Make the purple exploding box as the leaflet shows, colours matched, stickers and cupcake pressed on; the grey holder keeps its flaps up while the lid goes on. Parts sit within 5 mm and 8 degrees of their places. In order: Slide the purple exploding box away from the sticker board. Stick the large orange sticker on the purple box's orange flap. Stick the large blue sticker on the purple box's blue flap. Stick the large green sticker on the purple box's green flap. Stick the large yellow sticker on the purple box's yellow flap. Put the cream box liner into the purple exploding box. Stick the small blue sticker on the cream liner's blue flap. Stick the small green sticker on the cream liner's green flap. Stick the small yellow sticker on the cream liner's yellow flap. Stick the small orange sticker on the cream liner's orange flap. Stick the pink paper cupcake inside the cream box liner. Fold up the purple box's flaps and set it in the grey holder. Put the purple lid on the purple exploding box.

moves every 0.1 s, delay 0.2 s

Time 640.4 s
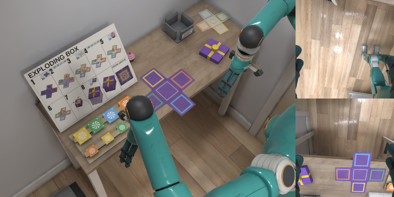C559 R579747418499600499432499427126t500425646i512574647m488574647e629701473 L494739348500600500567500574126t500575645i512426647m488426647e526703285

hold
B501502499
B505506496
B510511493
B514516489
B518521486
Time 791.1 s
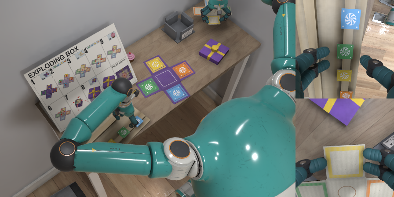C559 R577785533500600500400500502051t500466633i512533635m488534635e626709479 L477788396500600500576500435047t500532645i512469647m488469647e442717331

R482500489500518501500e491494499
R482501489500519500500e491495498
R483500489500519500500
R483499489500518500500
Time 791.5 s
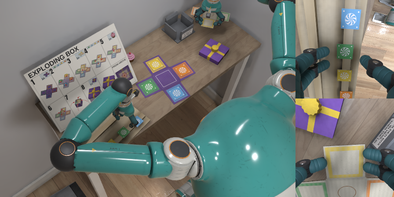C559 R569784528499600500405499530051t500466633i512533635m488534635e622706478 L477788396500600500576500435047t500532645i512469647m488469647e442717331

R482500488500518500500
R482500488500519500500
R482500489500519500500
R483500489501518500500e492500500
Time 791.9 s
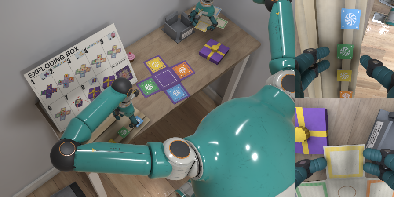C559 R562784523500600500417500556051t500466633i512533635m488534635e618705478 L477788396500600500576500435047t500532645i512469647m488469647e442717331

R483500489501518500500
R483500489500519500500
R482499489500519500500
R482500488500518500500
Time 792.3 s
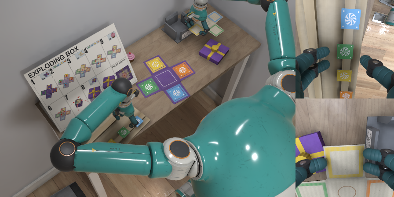C559 R554785518500600501436499577051t500466633i512533635m488534635e614704478 L477788396500600500576500435047t500532645i512469647m488469647e442717332

R482500488500518500500
R483500489500518500500e485493495
R483500489500519500500e484495496
R482500489500519500500
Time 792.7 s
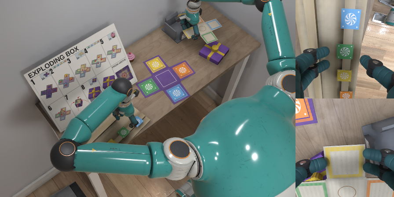C559 R546784512500600500461500592051t500466633i512533635m488534635e608703477 L477788396500600500576500435047t500532645i512469647m488469647e442717331

R483501489500518500500e489501498
R482500489501518500500e489503499
R483500488501519500500e488501498
R482500489500519500500e484498495
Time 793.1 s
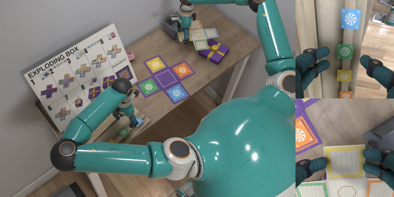C559 R538784507500600500488500599051t500466633i512533635m488534635e601702475 L477788396500600500576500435047t500532645i512469647m488469647e442717331

R482499489500518501500
R483500489500518500500
R483500488500518500500
R482500488500518500500
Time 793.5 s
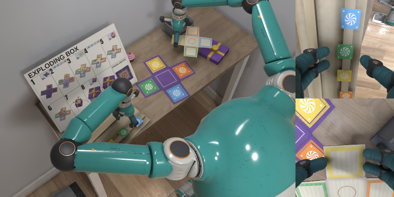C559 R530784502500600501517500599051t500466633i512533635m488534635e595702473 L477788396500600500576500435047t500532645i512469647m488469647e442717332

R482500489500519500500e486503496
R482500489501519500500e487505497
R483500489501518500500e486502495
R483500489500518500500
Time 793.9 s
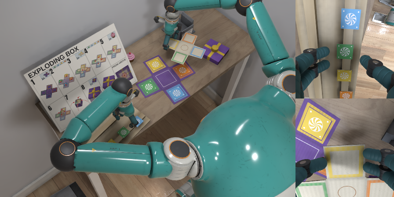C559 R522784497500600500544500590051t500466633i512533635m488534635e588702471 L477788396500600500576500435047t500532645i512469647m488469647e442717332

R482500489500519500500
R482501489500519500500
R482501488500518500500
R483503489501517500500e486507495
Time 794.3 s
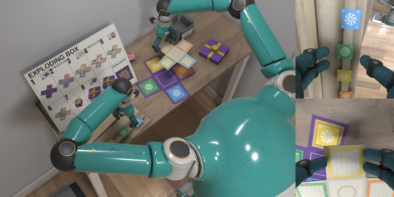C559 R515784492501600500568499573051t500466633i512533635m488534635e582703468 L477788396500600500576500435047t500532645i512469647m488469647e442717331

R487513492501513501500
R492523495500508501500
R496527497
R499528499500501500500
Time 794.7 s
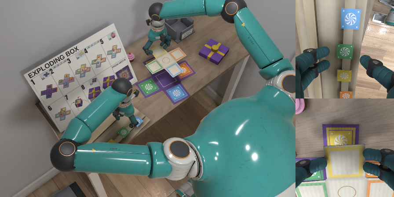C559 R508787487500600501584499554051t500466633i512533635m488534635e576706466 L477788396500600500576500435047t500532645i512469647m488469647e442717331

R499528499
R499526499
R499515500
R500505500
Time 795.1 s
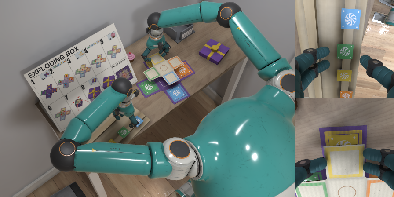C559 R507799486500600500586500551051t500466633i512533635m488534635e573713467 L477788396500600500576500435047t500532645i512469647m488469647e442717331

hold
hold
R504504494
R508508488e503492500
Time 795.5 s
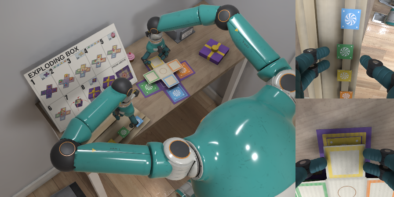C559 R506803486500600500586500551051t500466633i512533635m488534635e572716467 L477788396500600500576500435047t500532645i512469647m488469647e442717331

R508509487
R506509489
R504510493
R501507498
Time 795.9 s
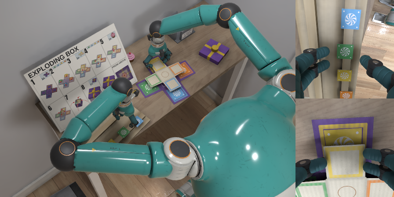C559 R509806482500600501586500551051t500466633i512533635m488534635e573713467 L477787396500600500576500435047t500532645i512469647m488469647e442716332

R500506500
R500504500
R500502500
hold
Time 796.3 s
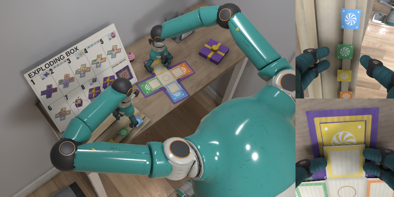C559 R510810480500600500586500551051t500466633i512533635m488534635e573714467 L477788396500600500576500435047t500532645i512469647m488469647e442717332

hold
Rt500502499i500498500m500497499
R500501500t500499500i500499500m500499500
R500500500t500498502i500502502m500502502
R500499500t500499502i500502503m500502503
R500496500
R500494501
R498490504t500499501
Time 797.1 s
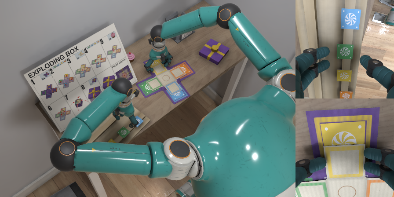C559 R510809480500600500586500552054t500465634i512535637m488536637e573714467 L477788396500600500576500435047t500532645i512469647m488469647e442717332

R496486507t500498501i500501500
R493486513t500498501
R491489515
R494495510i500501500
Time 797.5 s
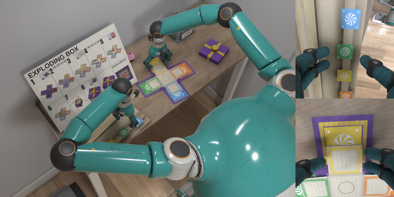C559 R509804483500600501586500552056t500463636i512536637m488536638e574713467 L477788396500600500576500435047t500532645i512469647m488469647e442717332

hold
R499500500m500501500
hold
R500500500t500499500
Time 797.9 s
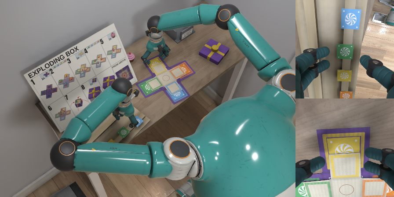C559 R506802486500600500586500551057t500463636i512537637m488536638e573715467 L477788396500600500576500435047t500532645i512469647m488469647e442717332

Rt500494504i500505503m500505503
Rt500482509i500517508m500517508
Rt500472509i500529509m500529509
Rt500472505i500527506m500526506
Ri500516502
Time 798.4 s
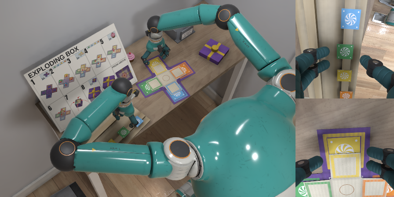C559 R506802486500600500586500552071t500455641i512543641m488544641e572715467 L477788396500600500576500435047t500532645i512469647m488469647e442717332

Rt500492500i500510500m500510500
Rt500496500
hold
hold
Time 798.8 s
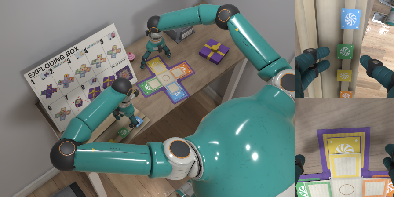C559 R506802486500600500586500551126t500427646i512571647m488571647e572715467 L477788396500600500576500435047t500532645i512469647m488469647e442717332

R511486507500496500500t500506500i500494500m500494500 L509510508
R524473514500492500500t500512500i500488500m500487500e523478508 L518520515
R533476521499488500500e532480511 L521522517
R539488524499485500500t500509499i500490499m500491499e534488513 L519520516
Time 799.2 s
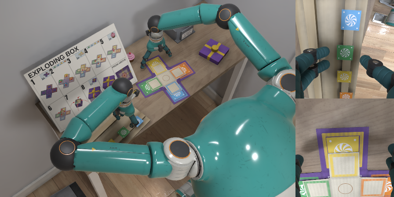C559 R508800487500600501584499554126t500427646i512573647m488573647e574713468 L478789398500600500576500435047t500532645i512469647m488469647e442718334

R541495525500484500500t500506499i500490499m500490499e536494514 L515517513
R539499523500485499500t500506500i500489500m500489500e534500513 L512514510
R524498514500491500500t500506500i500488500m500489500e520499507 L507507506
Rt500507500i500488500m500488500
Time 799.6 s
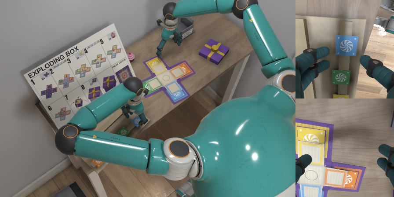C559 R524793498500600500571500570101t500440646i512558647m488558647e590707473 L486798404500600499576499435047t500532645i512469647m488469647e441723347

R500500500t500507500i500488500m500489500
Rt500508500i500490500m500489500
Rt500508500i500495500m500495500
R510498506499496499500t500509500i500496500m500496500 L500503500501500501500
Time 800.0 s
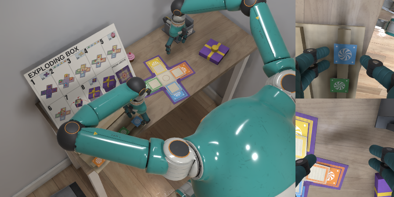C559 R530793501500600501565500576079t500447646i512544647m488544647e595706475 L488800406500600500576499435047t500532645i512469647m488469647e442725350

R527495517499490500500t500509500 L499510499501501501500
R539492524500486500500t500499500i500497500m500497500 L499513499501501501500
R542490525500484500500t500507499i500492499m500491499e534496504 L500511499
R531491519500487500500t500502500i500498500m500498500 L500507499
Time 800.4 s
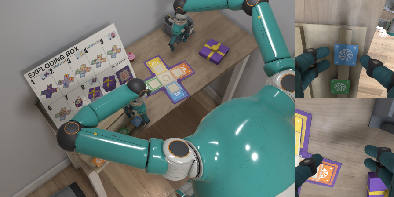C559 R536792505500600500560500580063t500458646i512538647m488538647e600707476 L488802406500600501575501434047t500532645i512469647m488469647e442725350

R514495508t500511499i500495499m500495499
Rt500501500i500504500m500504500
hold
hold
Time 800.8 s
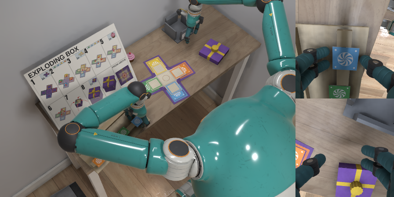C559 R549788513500600500545500589054t500462645i512533646m488533646e610706478 L488805405499600501575502434047t500532645i512469647m488469647e441727350

Lt500495500i500506500m500505500
hold
Lt500495500i500506500m500505500
Lt500495500i500505500m500505500
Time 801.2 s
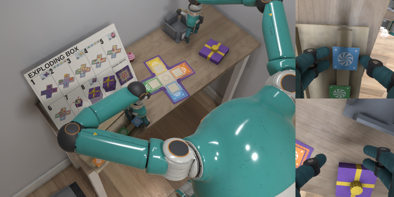C559 R549788513500600500545500589057t500462645i512536646m488536646e610705478 L488805405499600501575502434045t500532645i512470647m488469647e441727350

Lt500497499i500503499m500502499
Lt500496499i500503499m500503499
R508498505500497500500
R523493514499492500500 L500498500t500494499i500505499m500504499
R530491518499491500500 L500494500
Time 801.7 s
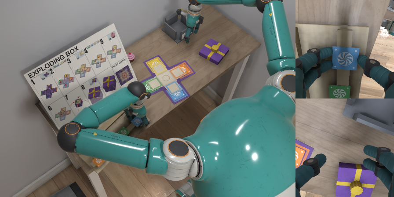C559 R549788513500600500545499589057t500462645i512537646m488536646e610705478 L488805405499600501575502434037t500528645i512474647m488474647e441727350

R527492516500493500500 L501491500
R518494511500495500500 L500490500
R508497505 L500489500t500498500i500503500m500503500e501490499
L500491500t500502501i500499501m500500501
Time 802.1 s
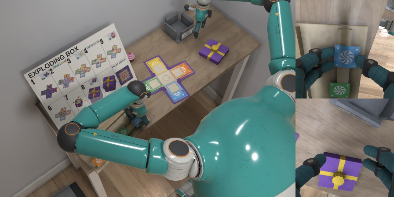C559 R560785519500600500535500594057t500462645i512537646m488537646e618706478 L488803405499600501575502434029t500523645i512478646m488476646e441726350

Lt500502501
hold
Li500499500
R500500500 Lt500501500i500498500m500499500
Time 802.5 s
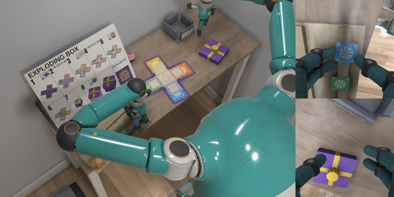C559 R562784521500600500533500595057t500462645i512537646m488537646e620706478 L488800405499600501575502434029t500523645i512478647m488477646e442723349

Lt500509500i500491500m500491500
hold
hold
hold
hold
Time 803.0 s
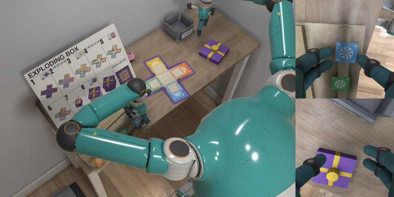C559 R562785521500600500533500594057t500462645i512537646m488537646e620706478 L488800405499600501575502434042t500530646i512472647m488471647e442723349

hold
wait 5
L501507500500502500500
L501514499500504500500
L501515499500504500500
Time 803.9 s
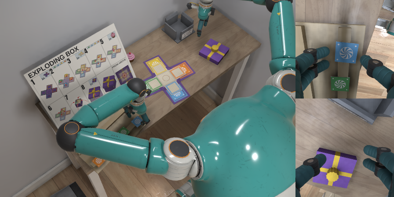C559 R562784521500600500533500594057t500462645i512537646m488537646e620706478 L488800405499600501575502434047t500533646i512469647m488468647e442723349

L501512500500503500500
hold
L500501500
hold
